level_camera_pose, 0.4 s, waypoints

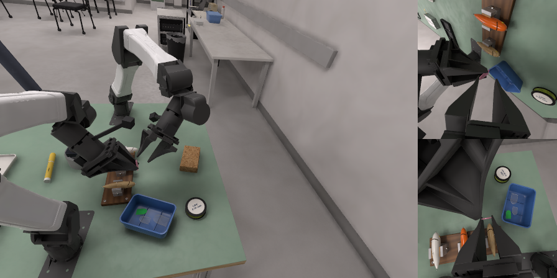R -159 449 392, 60 80 -1, 20 -16 -97, 18. L -135 435 415, -43 65 -63, 82 57 4, 32. Camera 567, 7 64 76, 99 -11 0
R460612348560580499520484403018 L466609354457565437582557504032

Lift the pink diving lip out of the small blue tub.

R460613347559580498520483404017 L466611352456564437581559505032
